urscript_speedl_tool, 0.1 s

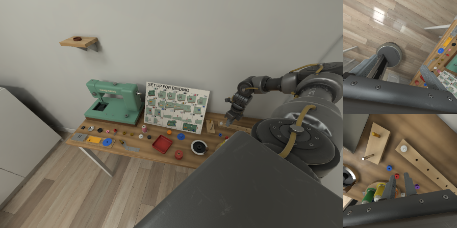R 372 642 515, 0 100 -1, 83 1 56, 22. L -425 265 0, 0 100 0, -1 0 100, 110. Base. Camera 746, 0 73 68, 100 0 0

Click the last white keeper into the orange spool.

speedl(in_tool([0.157, 0.065, 0.087, 0.00, 0.00, 0.00]), a=5) # right
rq_move(204) # right
speedl(in_tool([0.000, 0.000, 0.000, 0.00, 0.00, 0.00]), a=5) # left
rq_move(0) # left
set_base([0.000, 0.000, 0.00])
